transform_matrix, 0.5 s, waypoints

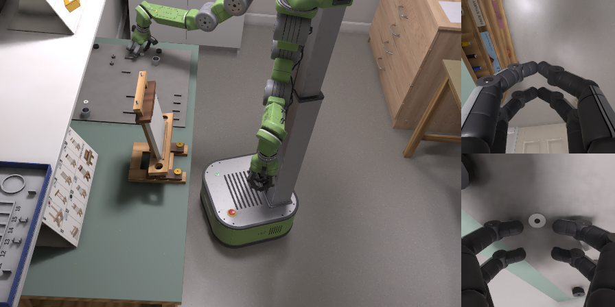R 470 -518 18, 13 -15 -98, 74 67 0, 30, tips 19 -23 131, 18 23 131, -18 23 131, -18 -23 130. L 240 501 207, 0 0 -100, -88 47 0, 0, tips 19 5 146, 18 -8 146, -18 -7 146, -18 6 146. Base. Camera 787 1432 1579, -27 -60 -76, -95 30 10
right matrix: -0.654 0.744 0.134 0.470 0.728 0.668 -0.154 -0.518 -0.204 -0.003 -0.979 0.018; gripper: 0.030; thumb: 0.019 -0.023 0.131; index: 0.018 0.023 0.131; middle: -0.018 0.023 0.131; ring: -0.018 -0.023 0.130
left matrix: -0.470 -0.883 -0.003 0.240 -0.883 0.470 0.000 0.501 0.002 0.003 -1.000 0.207; gripper: 0.000; thumb: 0.019 0.005 0.146; index: 0.018 -0.008 0.146; middle: -0.018 -0.007 0.146; ring: -0.018 0.006 0.146
base: 0.000 0.000 0.000

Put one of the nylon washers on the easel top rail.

right matrix: -0.655 0.742 0.142 0.469 0.726 0.670 -0.156 -0.517 -0.211 0.001 -0.977 0.009; gripper: 0.025; thumb: 0.019 -0.019 0.131; index: 0.018 0.019 0.130; middle: -0.018 0.020 0.131; ring: -0.018 -0.020 0.130
left matrix: -0.470 -0.883 -0.003 0.240 -0.883 0.470 -0.001 0.501 0.002 0.002 -1.000 0.207; thumb: 0.019 0.003 0.144; index: 0.018 -0.004 0.144; middle: -0.018 -0.004 0.144; ring: -0.018 0.003 0.144
